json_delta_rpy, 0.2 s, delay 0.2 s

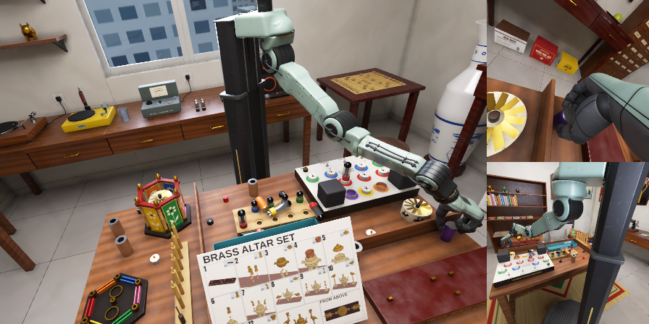R 817 -207 63, 0 0 -100, 92 39 0, 35, tips 20 30 148, 31 84 150, 8 85 149, -13 48 79. Base. Camera 626 -1061 818, -50 66 -56, 83 55 -10

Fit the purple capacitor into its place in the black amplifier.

{"arm": {"position": {"x": 1.3, "y": 0.5, "z": 0.3}, "grip": 0.36}}
